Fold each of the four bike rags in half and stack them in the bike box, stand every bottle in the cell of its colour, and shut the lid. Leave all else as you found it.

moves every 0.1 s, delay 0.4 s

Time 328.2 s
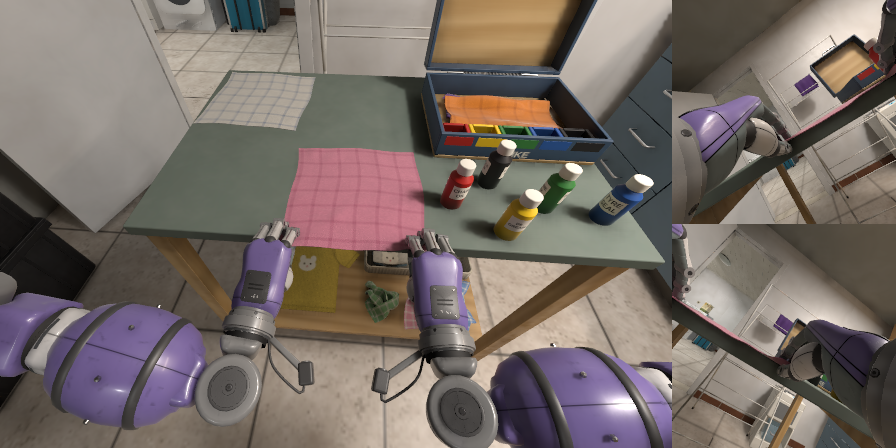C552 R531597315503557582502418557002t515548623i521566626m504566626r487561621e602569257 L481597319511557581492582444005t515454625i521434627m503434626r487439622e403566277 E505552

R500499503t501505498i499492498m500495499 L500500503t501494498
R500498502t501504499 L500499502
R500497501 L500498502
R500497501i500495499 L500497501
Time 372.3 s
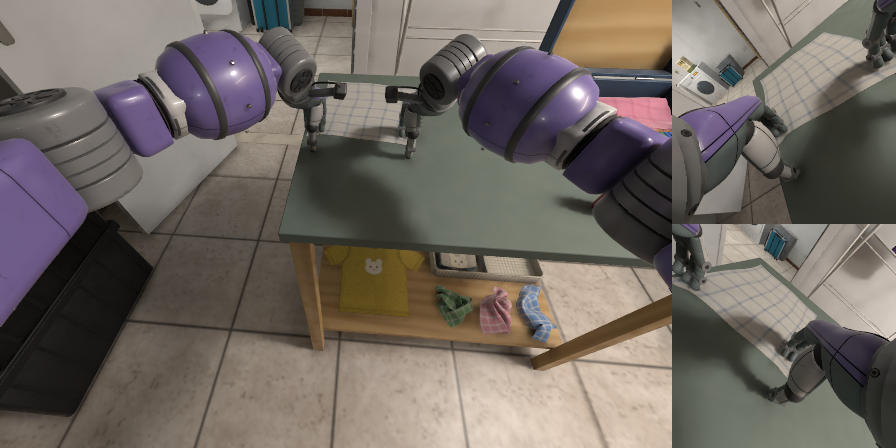C552 R539593383500600500503499600057t515511625i521583626m505582626r487583622e575543293 L489593389500600501486500401057t515489624i521417625m504417625r487416622e438540306 E505552

R500501499
R500501498 L500501497
R500501496m500499500 L500501495
R500501495 L500501494m499502500
R500501495i500498500m500501501 L500501493
R500501495i500497499m500501500e506497498 L500501493
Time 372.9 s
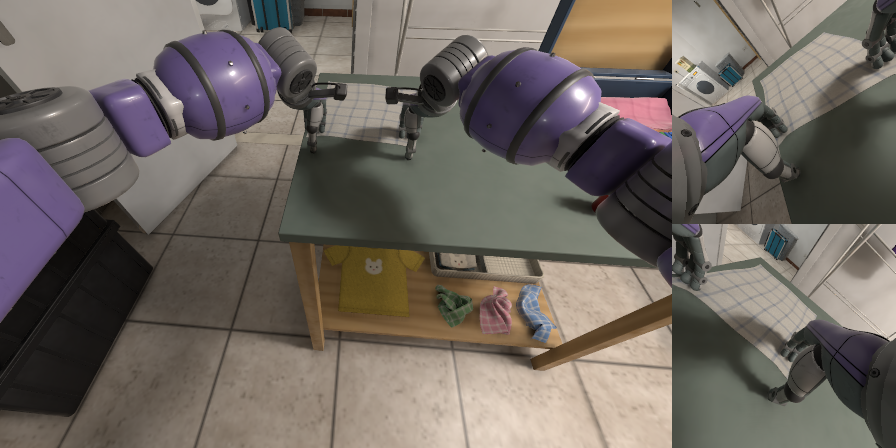C552 R539593382500600500503500600056t515511625i521583626m504581625r487583622e576543292 L489593388500600500486500401056t515489624i521417625m504418625r487416622e437539306 E505552

R500501494 L499501493
R500501494i500499500 L499501493m501503499
R500501495 L500501493
R500501495 L500501493
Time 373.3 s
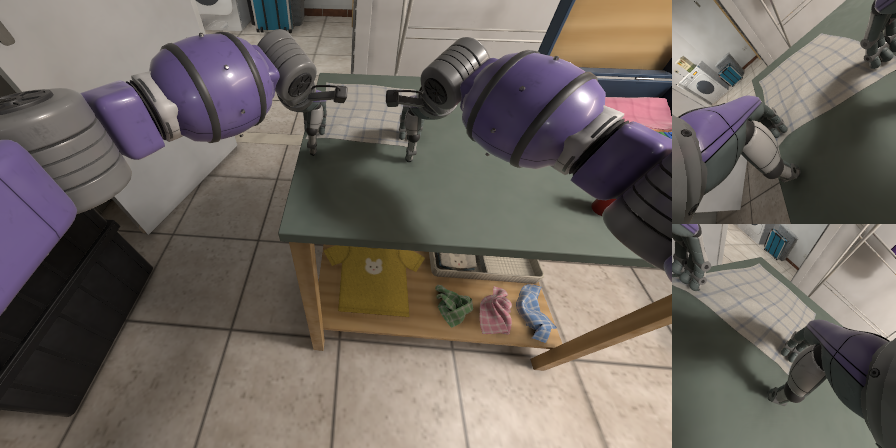C552 R539593381500600501503499600057t515511625i521585626m504582625r487583622e577544292 L489593386500600500486500401057t515489624i521417625m503417626r487416622e435540306 E505552

R500501495 L500501494
R500501495 L500501494
R500501495 L500500493
R500501494 L500500493m500500501
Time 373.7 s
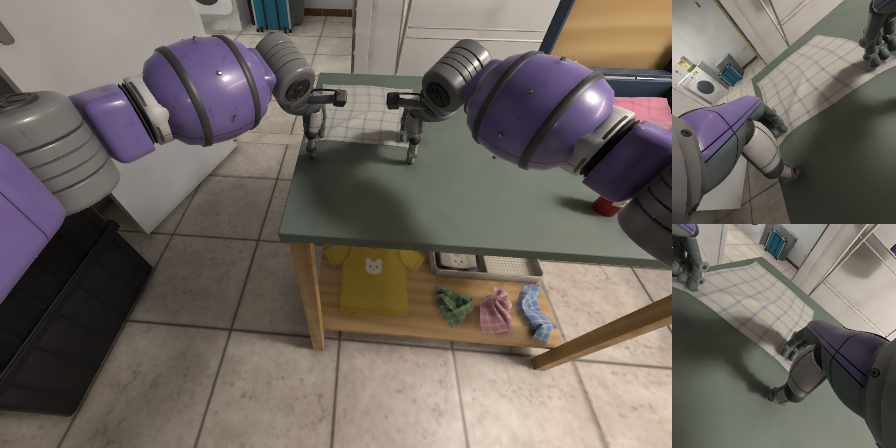C552 R539593379500600500503499600057t515511625i521583625m504584625r487583622e580543291 L489593383500600500486500401057t515489624i521417625m504418625r487416622e432540305 E505552

R500501494 L500501494i500503500m500499501
R500501495i500498500m500498501 L500501494m500498501
R500501495 L500501493
R500501495m501497500 L500501493i500499500m500502500
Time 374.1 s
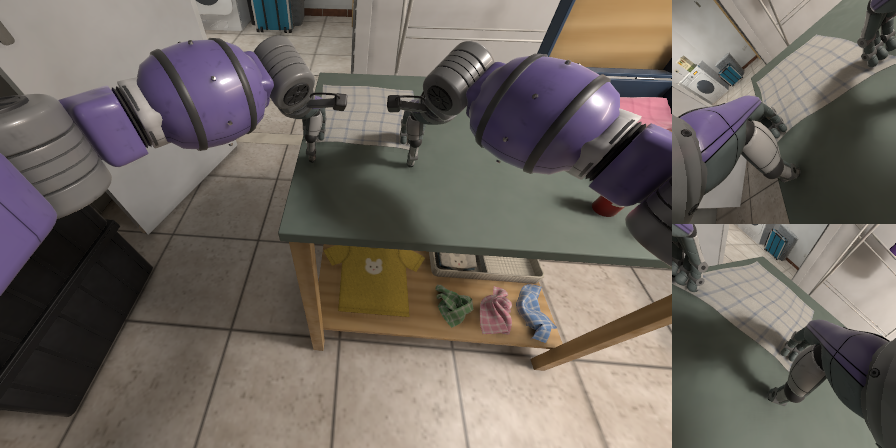C552 R539593376500600501503499600058t515511625i521584625m504584625r487583622e581543290 L489593380500600500486500401057t515489624i521415625m504419625r487416622e430540304 E505552

R500501494m501495500 L500501493i500499500
R500501494i500501500 L499501493m500504499
R500501495m500495500 L499501494
R500501495m500495499 L500501494m500504499
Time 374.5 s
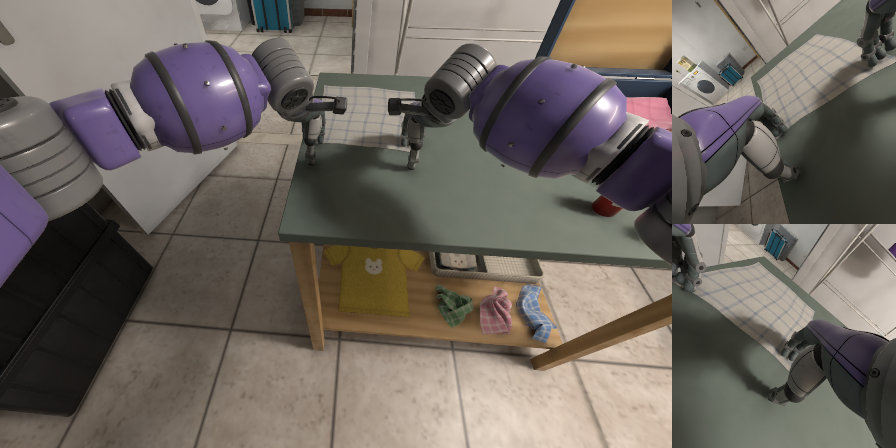C552 R539593374500600501503499600058t515511625i521583625m504585626r487583622e583544289 L489593377500600501486500401058t515489624i521418625m504415626r487416622e428540303 E505552

R500501495 L501501493
R500501495 L500501493e496497499
R500501495 L500500494m500502500
R500501495i500499500m499499500 L500500494
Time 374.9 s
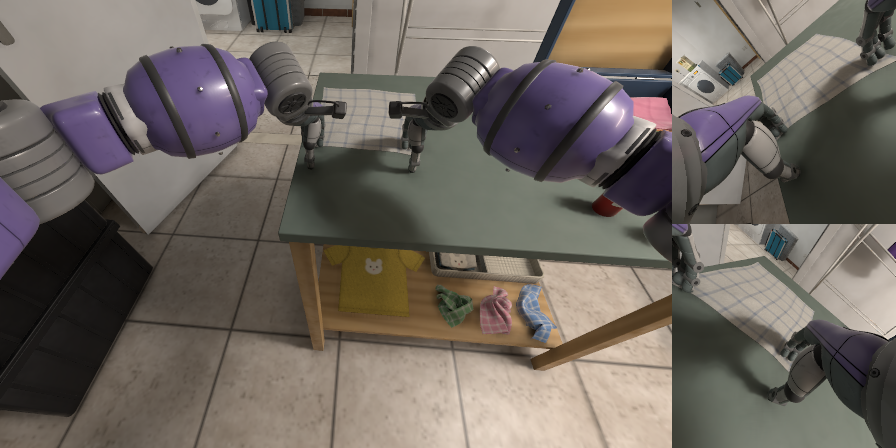C552 R539593372501600501503499600057t515511625i521583625m505584626r487583622e585544288 L489593374500600500486500401057t515489624i521417625m504416625r487416622e426541303 E505552

R500501495 L500501494
R499501494i500498500m499500500 L499500494m500499501
R500501494i500497500m500501500 L500500493m500498501
R500501495 L500500493
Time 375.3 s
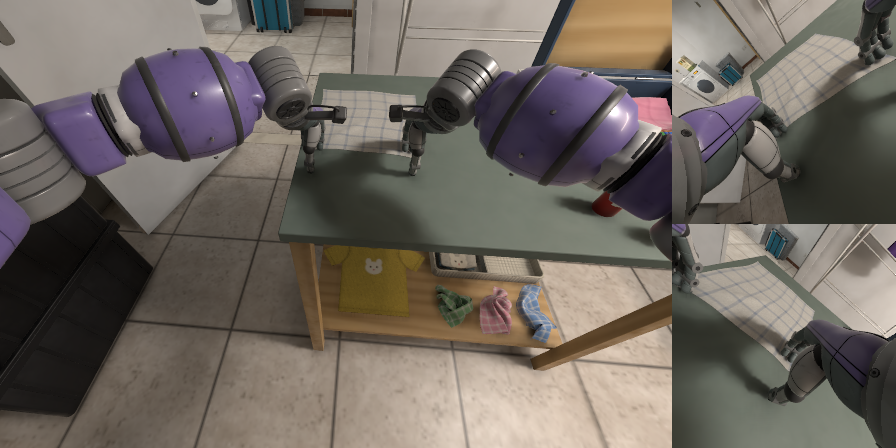C552 R539593370500600500503500600056t515511625i521584625m505580625r487583622e586544287 L489593372500600500486500401057t515489624i521417625m504418625r487416622e424540302 E505552

R500501495m500501500 L500500494m500499500
Ri500496500
L500501499
Ri500495500
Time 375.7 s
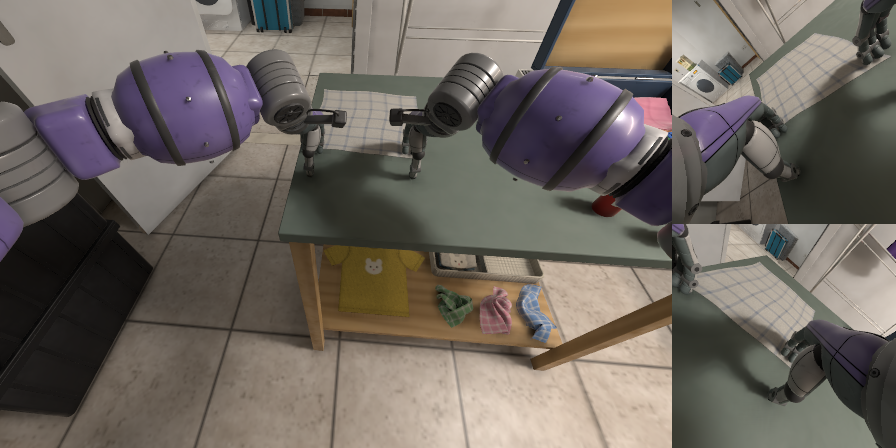C552 R539593368500600501503499600057t515511625i521585625m503581625r487583622e588545286 L489593369500600500486500401057t515489624i521417625m504418625r487416622e423540302 E505552

hold
R500500500m501500501 L500500501m500501500
R500497503 L501496506
R499494507i499496500 L501493512
R499494509i500499500 L501495518
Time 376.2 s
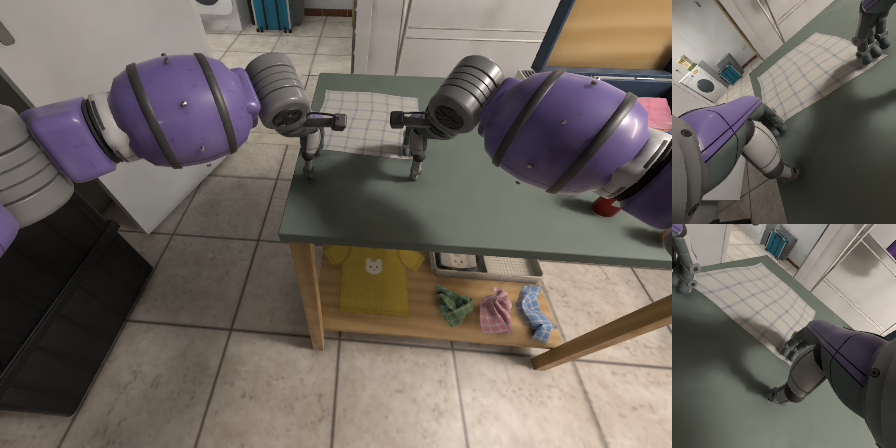C552 R539593367500600501503499600057t515511625i521584625m504583625r487583622e588545285 L489593367500600500486500401057t515489624i521417625m504416625r487416622e422541301 E505552

R500497510i500502500 L500498521
R499500510i500503500m499500499 L501500522
R499501509 L500500521
R500502505 L500502513
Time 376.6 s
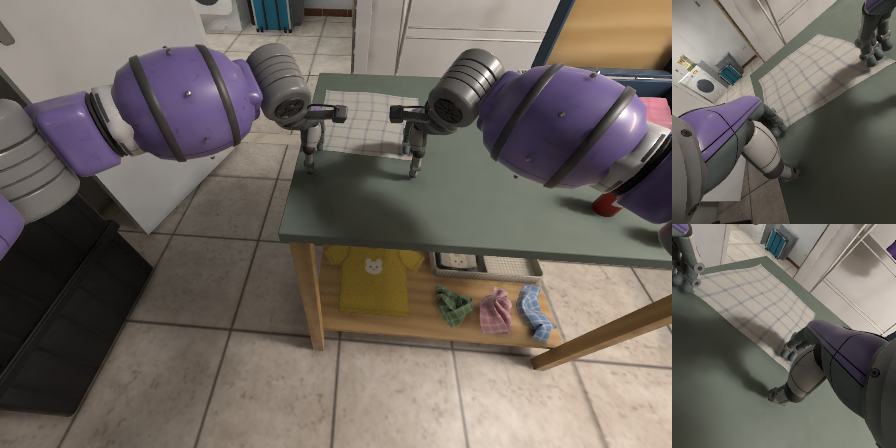C552 R538591368500600500503500600055t515511625i521580625m505583626r487583622e587544286 L489591371500600500486500401057t515489624i521417625m504417625r487416622e423540302 E505552

R500503502 L500503505
R500504501 L500504501
R500505501 L500505500
hold
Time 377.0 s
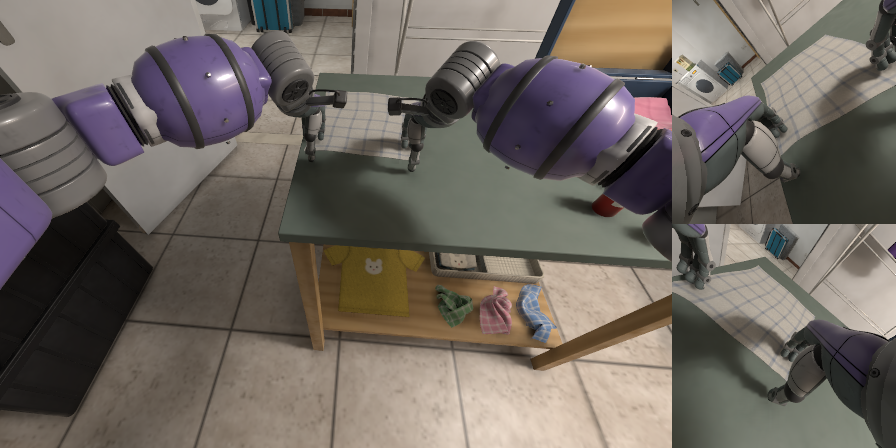C552 R538591372500600500503500600057t515511625i521582625m504583625r487583622e584544288 L489591380500600499486499401057t515489624i521417625m504417625r487416622e429540304 E505552

hold
Lm500499500
Rm501501501
R500501499
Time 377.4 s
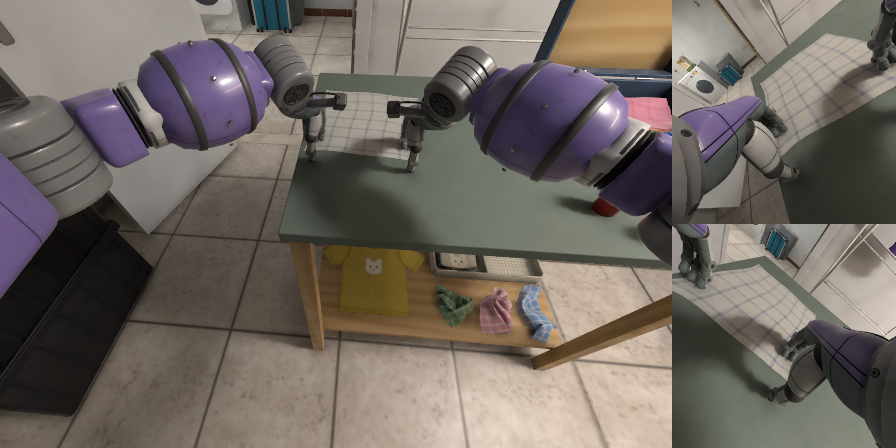C552 R538593373500600500503500600057t515511625i521582625m504582625r487583622e584545288 L489593380500600500486500401057t515489624i521417625m504418625r487416622e430541304 E505552

R500501498 L500501498
R499501497 L500501496
R499502496 L500501495
R499502496 L499501495e495497499
R499502495m500497500 L499501494m501503500
R500502495m500495500 L500501494
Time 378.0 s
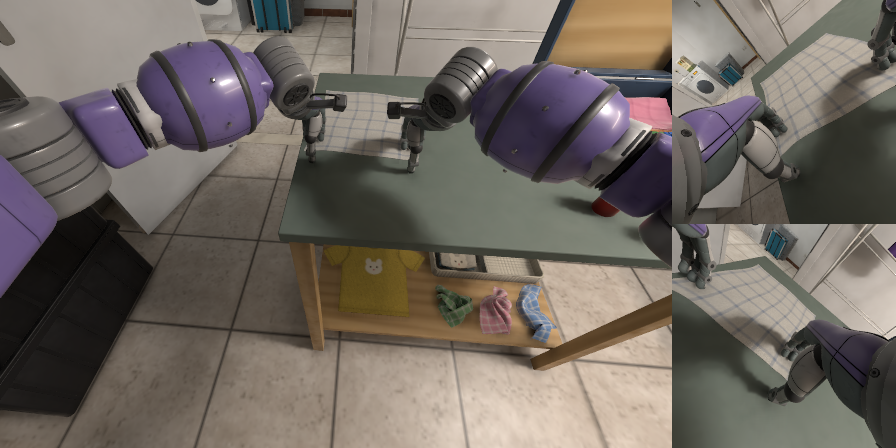C552 R538593372500600500504500600057t515511625i521583625m504584625r487583622e584545288 L489593380500600500486500401058t515489624i521417625m504416625r487416622e430541304 E505552

R500502495 L500501494m500504500
R500502495m500494500e503497499 L500501495m500505500
R500502495m500493499 L500501495
R500502496 L500501495m500505500
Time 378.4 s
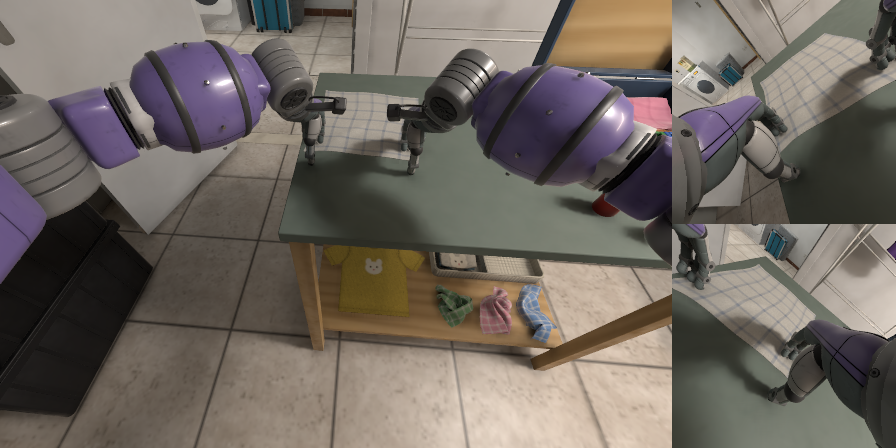C552 R538593370500600501503499600059t515511625i521583625m504587626r487583622e585545287 L489593378500600501486500401058t515489624i521417625m504414625r487416622e428540304 E505552

R500502496m500494499 L500501495m500505500
R500501495 L500501494
R500501495 L500501494m500505500
R500501496 L499501494
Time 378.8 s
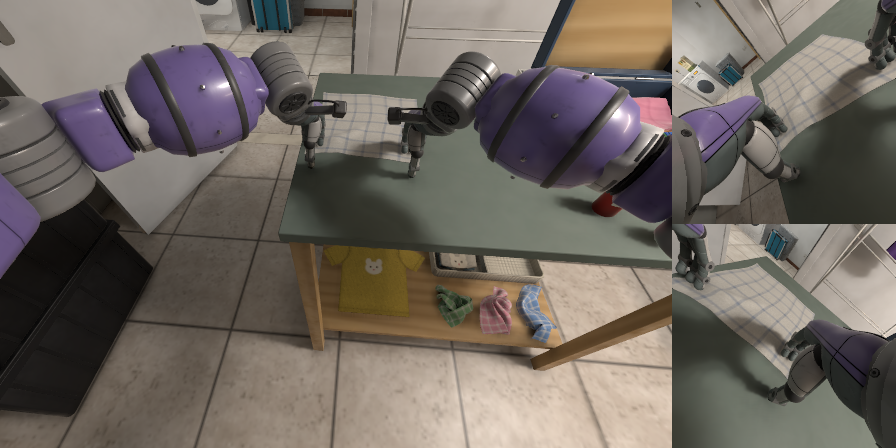C552 R538593369500600501503499600057t515511625i521583625m504584625r487583622e587544287 L489593375500600501486500401058t515489624i521417625m504416625r487416622e427540303 E505552

R500501496m500498500 L499501495
R500501496 L500501495
R500501495i501500500m500499500 L500501494m500503500
R500501495 L500502494
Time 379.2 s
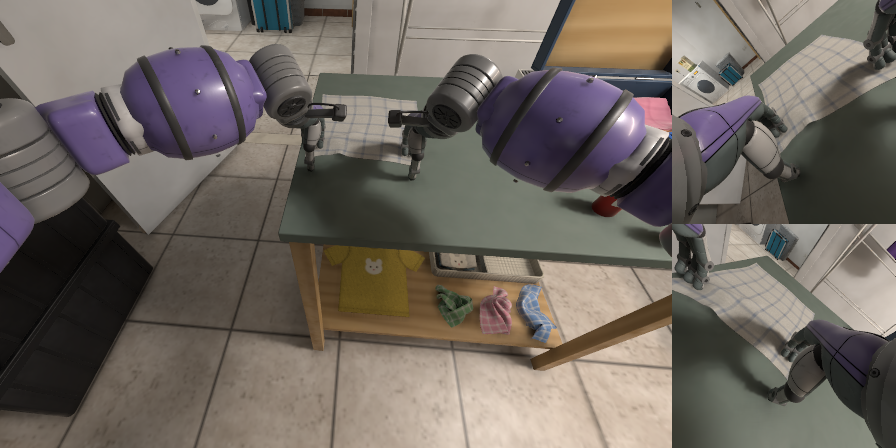C552 R538593367500600501503499600056t515511625i521583625m504581625r487583622e588545286 L489593373500600501486500401057t515489624i521417625m504418625r487416622e425540303 E505552

R499501496 L500502495
R499501496m499499501 L500501494m500503500
R500501496 L500501494
R500501496 L500502495m500503499
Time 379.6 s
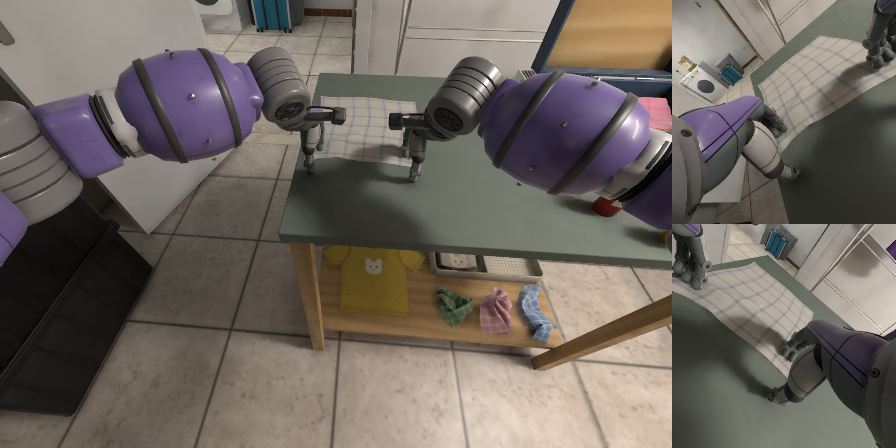C552 R538593365500600501504499600057t515511625i521583625m504582625r487583622e589545285 L488593371500600501486500401057t515489624i521417625m504418626r487416622e424540302 E505552

R500502495m500497500 L500502495
R500502495i499500500 L499501494
R500502495m501495499 L500501494
R500502495 L500501495m500502500
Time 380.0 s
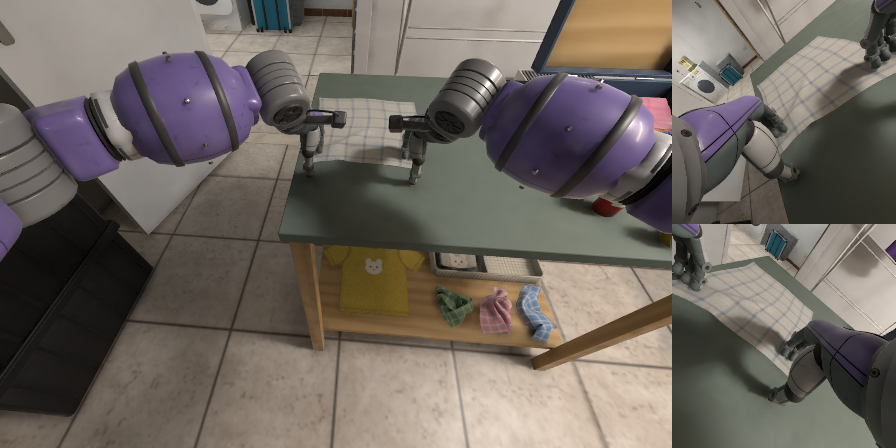C552 R538593364500600501503499600058t515511625i522583625m504584626r487583622e590545284 L488593369500600501486501401057t515489624i521417625m504417626r487416622e422541301 E505552

L500501497
L500501498
Rm500496500 Li500502500
Lm500502500
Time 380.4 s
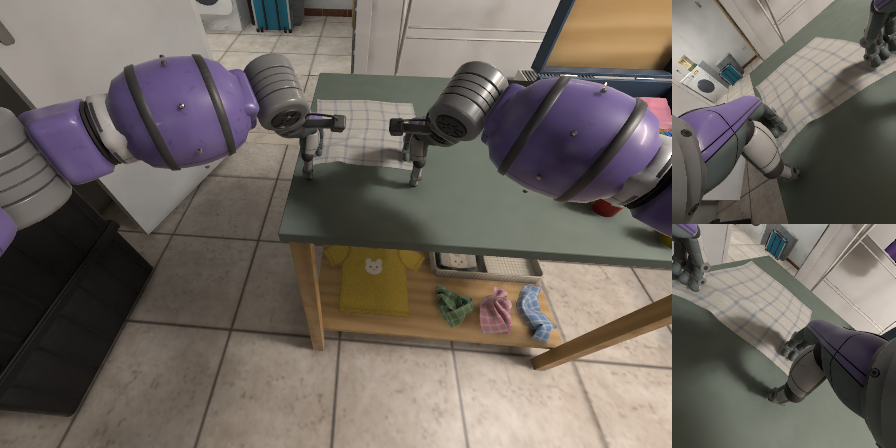C552 R538593362500600501503499600058t515511625i521583625m504584626r487583622e591545284 L488593367500600501486500401057t515489624i521416625m504418625r487416622e421541301 E505552

Rm500495500
R499501497 L500501498
R499501495 L500501495m501501500
R500501494 L499501494
R500501494 L499501494
R500502495 L500501494
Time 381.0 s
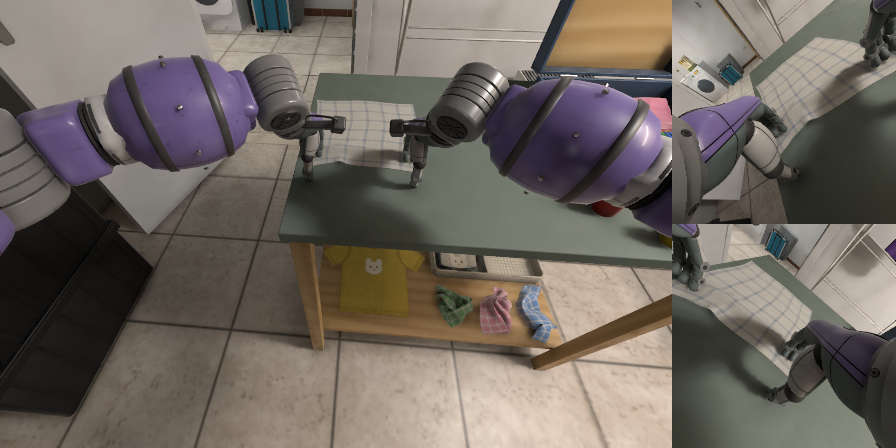C552 R538593362500600501503499600058t515511625i521583625m504583625r487583622e591545283 L488593366500600500486500401057t515489624i521417625m504417625r487416622e421541301 E505552

R499502495m500498500 L500501495
R499501494 L500501494m499503501
R500501493m500498499 L500501494
R500502493 L499501494
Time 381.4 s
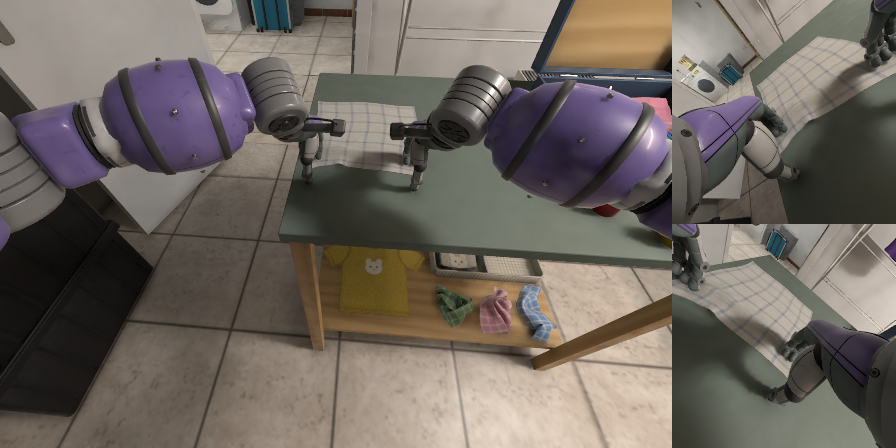C552 R538593359500600501503499600057t515511625i521583625m504582625r487583622e592546282 L488593364500600500486500401057t515489624i521417625m505416625r487416622e419541300 E505552

R499501494 L499502494m500505500e497497499
R499501494 L499502494i500499500
R500501495i501499500m500498500 L499502494m500506499
R500501495i501498500 L500502494
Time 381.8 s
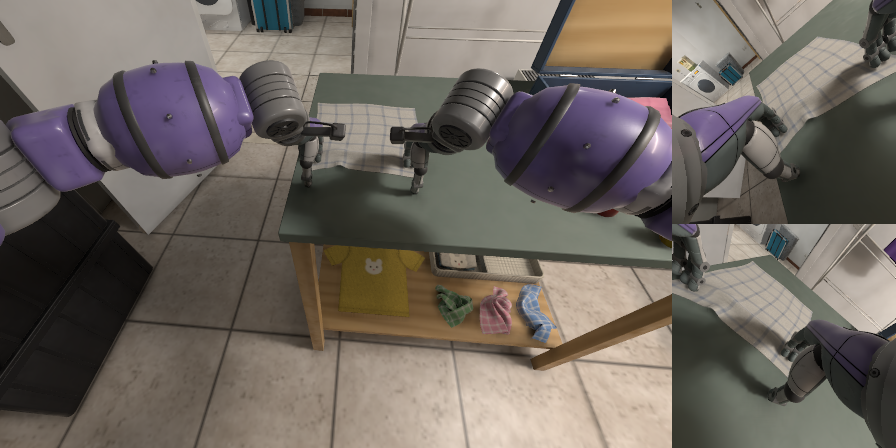C552 R538593357501600501503499600057t515511625i521583625m504583625r487583622e593546282 L488593362500600501486501401058t515489624i521418625m504415626r487416622e418541299 E505552

R499501494m500499501 L500502494m500506499
R499501494 L500501494
R500501494i500498500 L500501493
R500502494i499500500 L499501494
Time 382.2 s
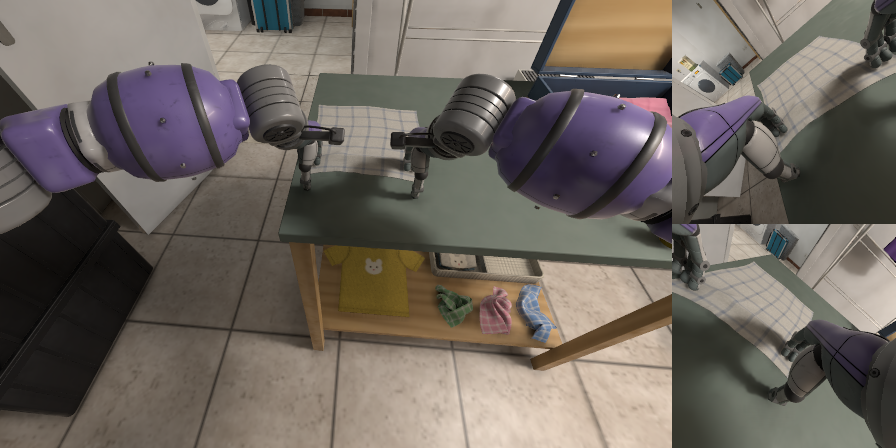C552 R537593355500600500503500600057t515511625i521584625m504582625r487583622e594546281 L488593359500600501486501401058t515489624i521417625m504415626r487416622e417541299 E505552

R500502494 L499501495
R499502494i500501500 L499501494
R499502493m500495500 L500501494m501503500
R499502493 L500501494
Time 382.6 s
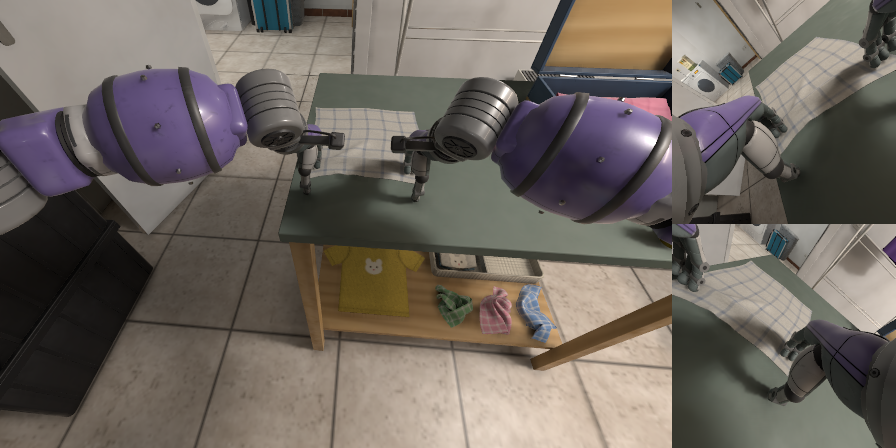C552 R537593352500600501503499600057t515511625i521582625m504584626r487583622e595546280 L488593357500600501486500401057t515489624i521417625m504418625r487416622e416541298 E505552

R500502494m500494499 L500501494
R500502494e503497499 L500501494
R500502494 L500501494m500502500
R500501494 L499501494
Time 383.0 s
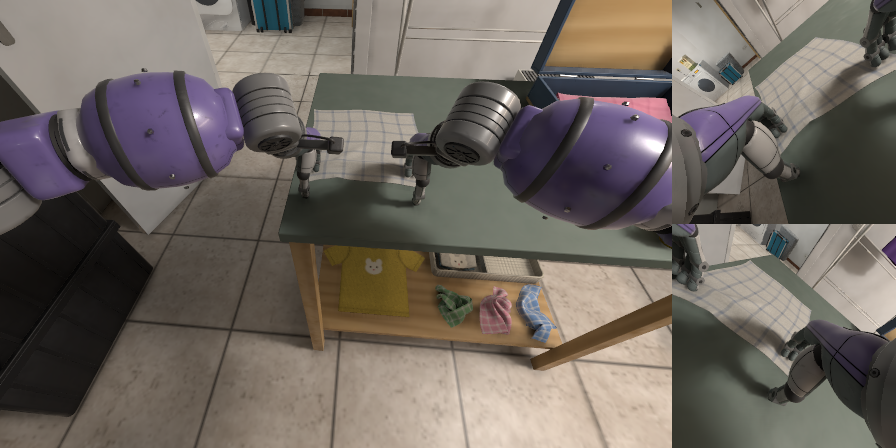C552 R537593350501600501503499600058t515511625i521583625m504585626r487583622e596547279 L487593355500600500486500401056t515489624i521417625m504418625r487416622e415541298 E505552

R499501494 L499501495
R499501494 L499501495m500502499
R500501494 L500501494m499502499
R500501494 L500501494
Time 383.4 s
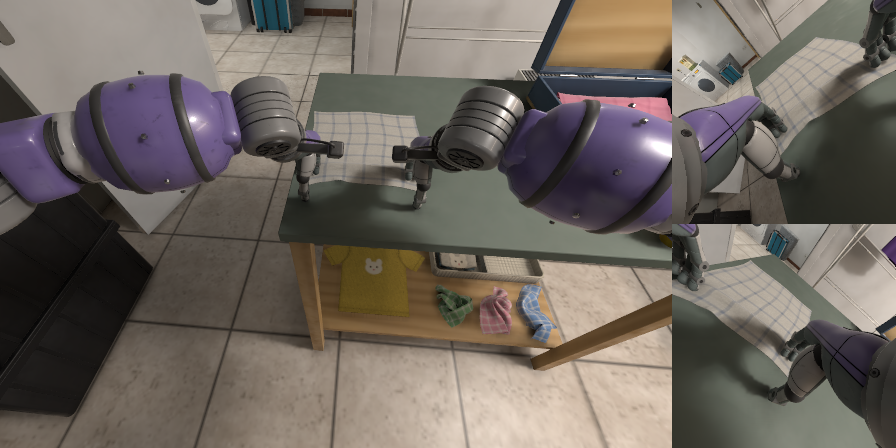C552 R537593348500600501503499600057t515511625i521583625m504583625r487583622e598546278 L487593352500600500486500401056t515489624i521417625m505418625r487416622e414541297 E505552

R499501494 L499501494m499501500
R499501494 L499501494i500502500
R499501494 L500501495m500500501
R500501494m500497500 L500501495i500503501m500500501
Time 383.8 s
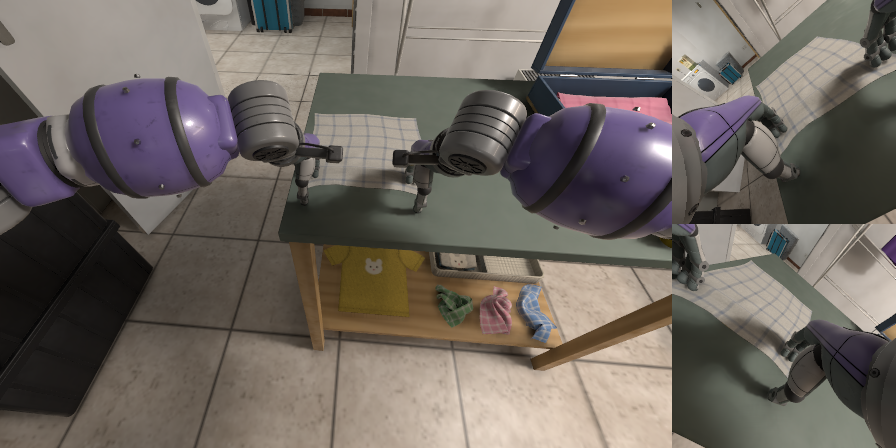C552 R537593345500600501503499600057t515511625i521583625m504582625r487583622e599546277 L487593350500600500486500401057t515489624i521416625m504418625r487416622e413542296 E505552

R500501494 L500501494i500503500
R500501494 L500501493m501502500
R500501494 L499502494i500502500
R500501494m500497501 L499502494i499500500e497497499
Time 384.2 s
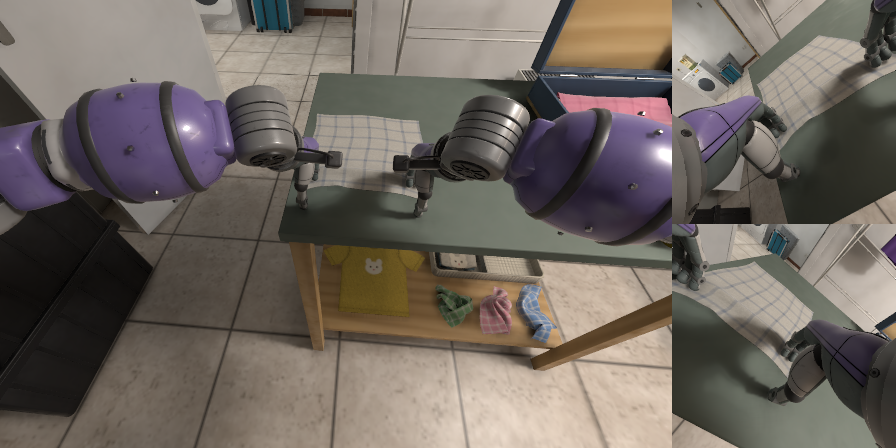C552 R537593343500600501503499600057t515511625i521583625m504582625r487583622e599546276 L487593348500600501486500401058t515489624i521415625m503417625r487416622e412542296 E505552

R499501495 L500502494i500499500m501504499
L500501496
R500502498 Lm500505500
Rm500495499 Lm500503500
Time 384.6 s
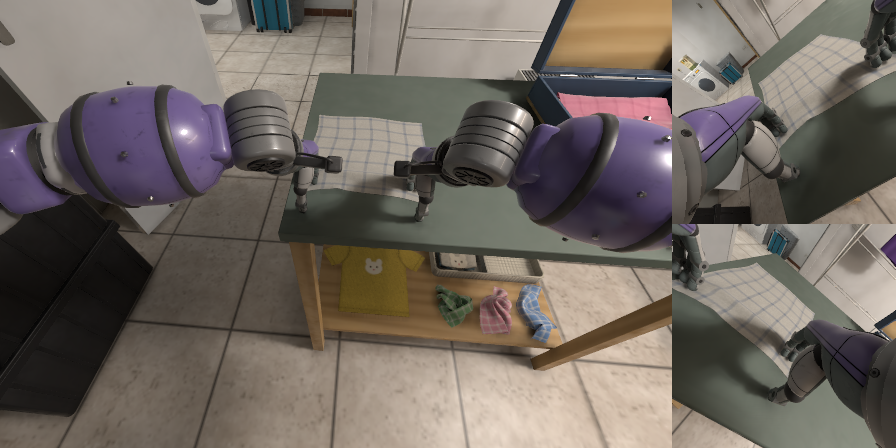C552 R537593341500600501503499600057t515511625i521583625m504582625r487583622e600546275 L487593345500600501486501401058t515489624i521418625m504415626r487416622e411542295 E505552

L500501500i500502500
Li500503500
R499502497 L500501497
R499501495 L500501495m499501500
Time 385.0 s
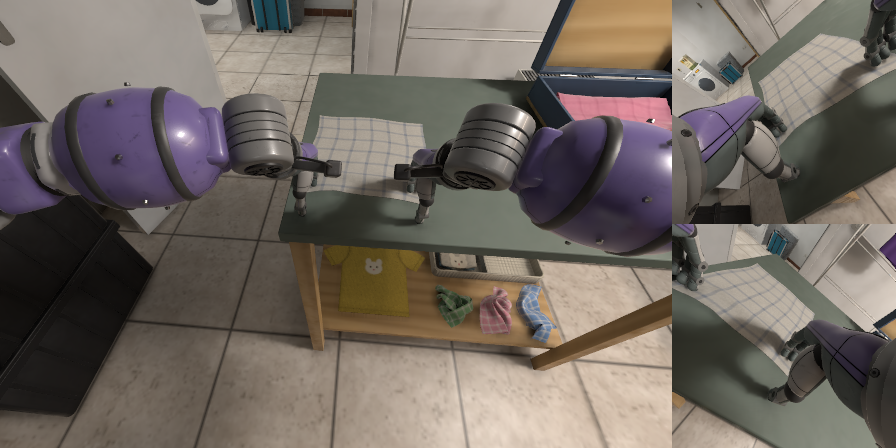C552 R537593339500600501503499600058t515511625i521583625m504584626r487583622e601546275 L486593344500600501486500401057t515489624i521415625m505418625r487416622e411541295 E505552

R500501494 L500501494m499500500
R500502495 L500501494i500504500
R499502495 L499501494
R499501494 L499501494
R499501494 L499501494m500501500
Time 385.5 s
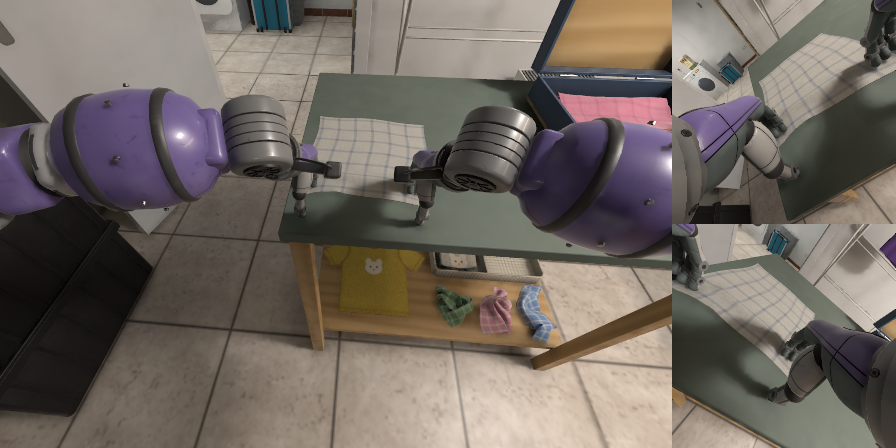C552 R536593338500600501503499600057t515511625i521583625m504583625r487583622e601547274 L486593343500600500486500401057t515489624i521416625m504419625r487416622e410542295 E505552

R500501495 L500501494
R500501495 L500501494i500504500m500500501
R500502494 L499501494
R499501494 L499501494m501501500
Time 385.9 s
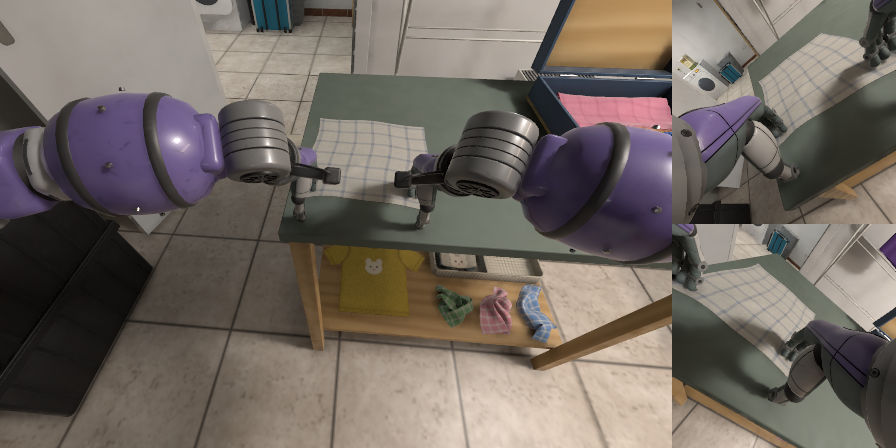C552 R536593336501600501503499600057t515511625i521583625m504583625r487583622e602547274 L486593340500600500486500401057t515489624i521417625m504417625r487416622e409542294 E505552

R499501494m501497500 L500502494i500499500
R499501495 L500502494i500497500m501504500
R499501495 L500501494m500504500
R499502495m500497499 L500501494i500498500m500505500
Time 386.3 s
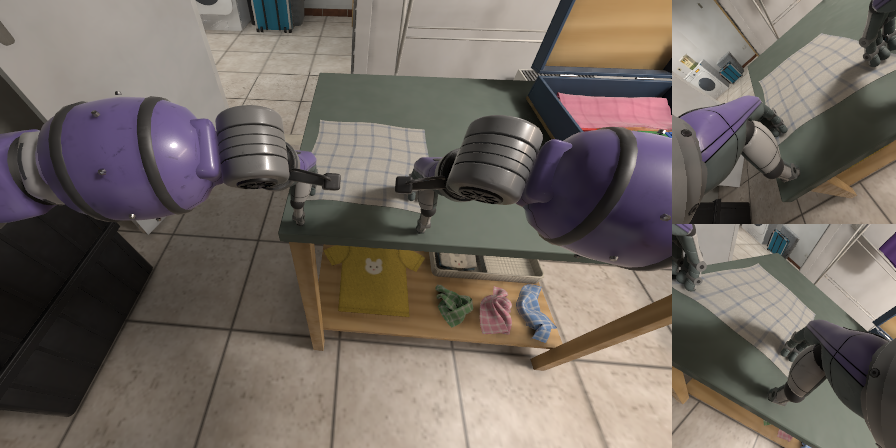C552 R536593334500600501503499600057t515511625i521583625m504583625r487583622e602547273 L486593338500600501486501401057t515489624i521419625m504415626r487416622e409542294 E505552

R500502495 L500502494i500499500
R500501494 L499502494m500505499
R500501494m500497500 L499502493m500506499
R499501495i500499500 L499501493
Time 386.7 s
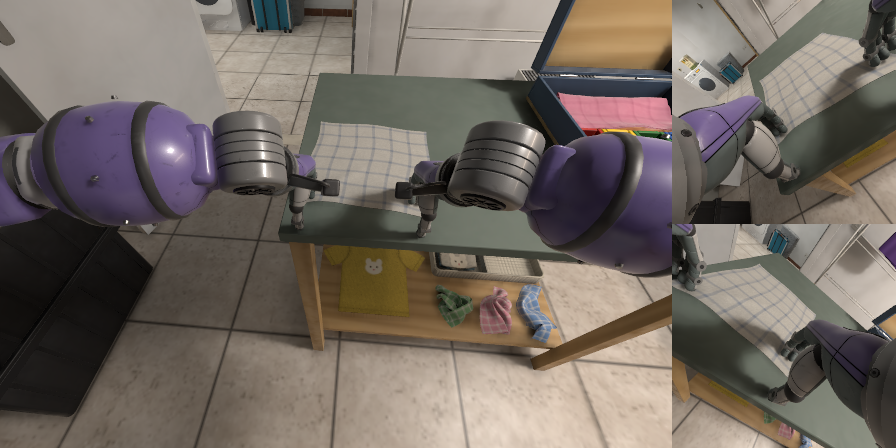C552 R536593332500600501503499600057t515511625i521583625m504583625r487583622e603547272 L486593336500600501486501401058t515489624i521418625m504414626r487416622e408542293 E505552

R499501495 L500501494i500501500
R499501494 L500501494
R500501494e502497499 L499501494i500502500
R500501494i500498500m500498501 L499501494
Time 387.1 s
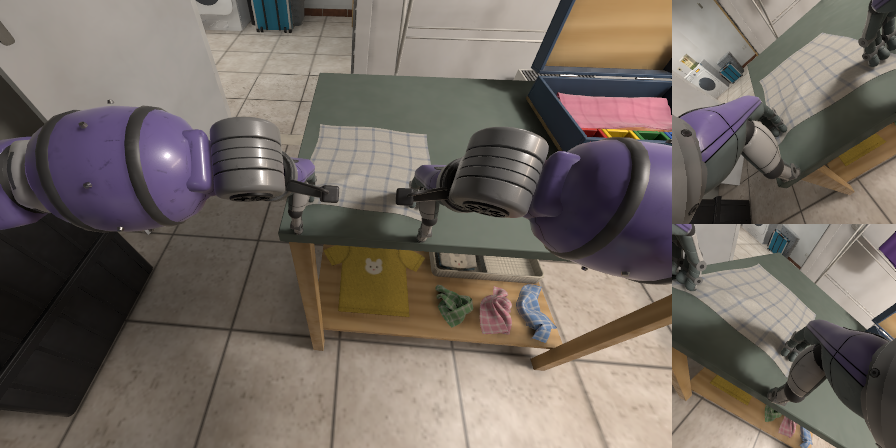C552 R536593330500600501503499600057t515511625i521584625m504582625r487583622e603548271 L486593333500600501486501401058t515489624i521416625m504416625r487416622e407543293 E505552

R499501495 L499501494
R499501495i500499500 L500501494
R499502494 L500501494i500502500m500502500
R499502494i500501500 L500501494e499497500
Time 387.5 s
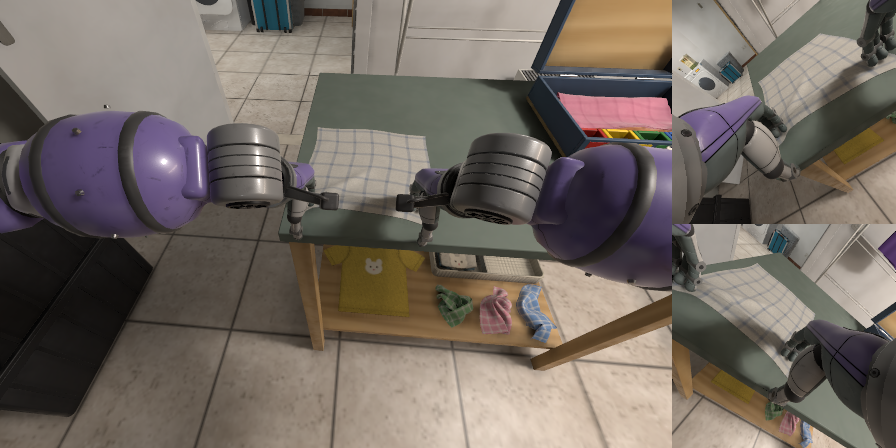C552 R536593328500600501503499600057t515511625i521584625m504582625r487583622e604547271 L485593331500600501486500401057t515489624i521416625m504418625r487416622e407543292 E505552

R500502494m500495499 L500501494
R500502494 L500501494
R500502494 L499501494
R499501494m500495500 L499501494m500501500
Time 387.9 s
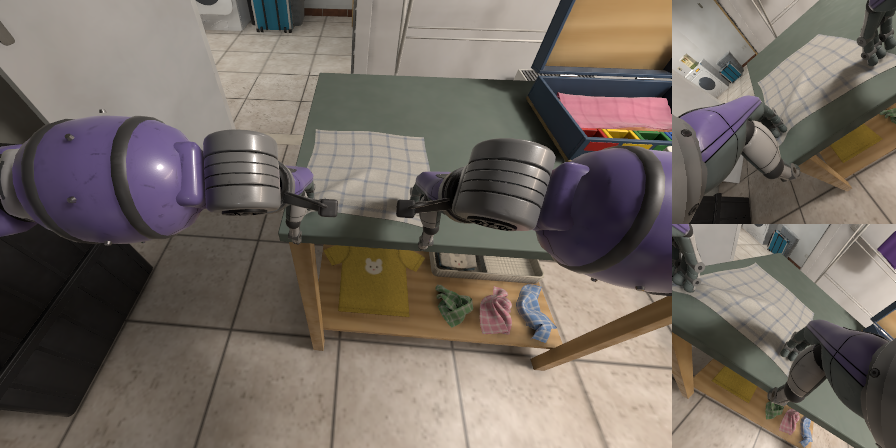C552 R535593326500600501503499600057t515511625i521582625m504585626r487583622e604547270 L485593328500600501486501401057t515489624i521417625m504418625r487416622e406543292 E505552

R499501495 L499501494
R500501495 L500501494
R500501494 L500501494
R499502494 L500501494
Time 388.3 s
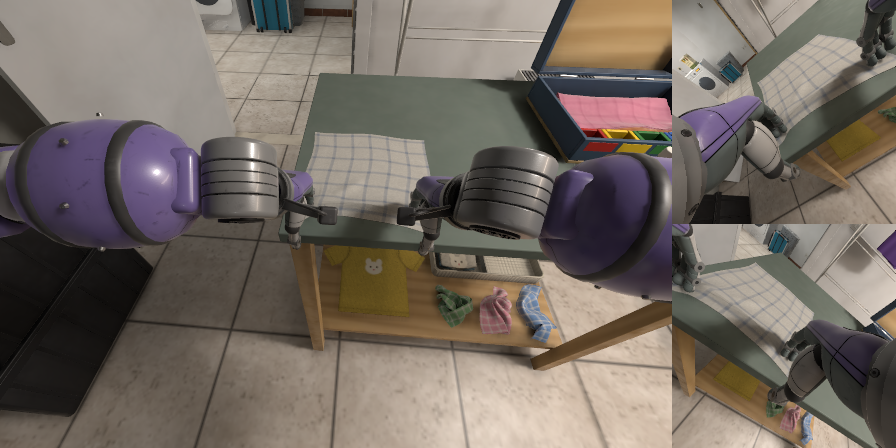C552 R535593323500600501503499600057t515511625i521583625m504583625r487583622e605547270 L485593326500600501486500401057t515489624i521417625m504418625r487416622e406543292 E505552

R499502495 L499501494
R499501494m500497500 L499501494
R499501494m500497499 L500501494
L500501496
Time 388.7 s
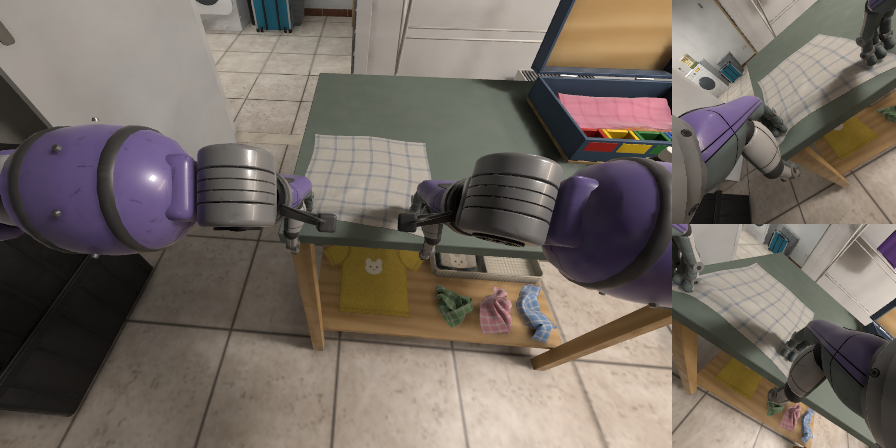C552 R535593321500600501503499600056t515511625i521583625m504582625r487583622e605548269 L485593324500600500486500401057t515489624i521417625m504417625r487416622e406543291 E505552

R500502499 Li501501500
hold
Rm500499500
Li500501500
